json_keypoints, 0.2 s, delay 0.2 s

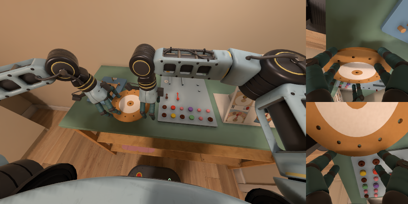R 376 41 83, -1 -9 -100, 99 -15 1, 76, tips 18 -46 131, 19 46 131, -19 46 131, -19 -46 131. L 369 205 88, 11 -31 -95, 95 31 1, 76, tips 19 47 131, 19 -45 131, -19 -44 131, -19 45 131. Base. Camera 127 10 455, 60 6 -80, 11 -99 0
{"right": {"points": [377.0, 51.7, 202.2, 328.6, 47.8, 82.3, 424.1, 33.6, 83.1], "thumb": [18.4, -46.3, 131.0], "index": [18.6, 46.3, 131.0], "middle": [-18.6, 45.9, 131.4], "ring": [-18.6, -45.8, 131.2]}, "left": {"points": [356.1, 242.3, 201.7, 414.6, 220.5, 88.6, 323.5, 190.3, 88.0], "thumb": [18.9, 46.8, 130.9], "index": [18.6, -45.3, 131.3], "middle": [-18.6, -44.4, 131.1], "ring": [-18.6, 44.9, 131.1]}, "base": [0.0, 0.0, 0.000]}

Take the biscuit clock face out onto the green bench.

{"right": {"points": [362.0, 66.7, 177.2, 320.7, 62.4, 57.4, 401.4, 51.0, 57.7], "thumb": [19.6, -43.7, 131.3], "index": [18.6, 36.8, 131.1], "middle": [-18.6, 46.3, 131.4], "ring": [-18.6, -46.2, 131.2]}, "left": {"points": [342.4, 254.5, 175.3, 398.9, 232.0, 61.8, 310.2, 202.8, 61.9], "thumb": [18.6, 44.4, 131.2], "index": [18.6, -44.7, 131.4], "middle": [-18.6, -43.9, 131.1], "ring": [-18.6, 44.4, 131.0]}, "base": [0.0, -0.1, 0.000]}
